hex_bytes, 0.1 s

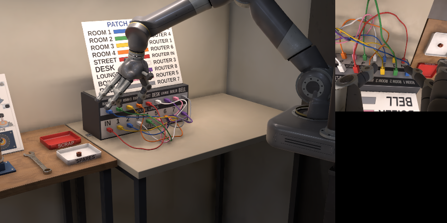R -144 443 1580, -16 98 15, -77 -3 -63, 71, tips 0 -48 176, 30 120 161, 0 46 178, -30 125 157. Base. Camera 604, 0 29 96, 100 0 0

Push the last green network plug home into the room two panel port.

82B78579280E7FF822882800800800800800800800800800800800800800800800
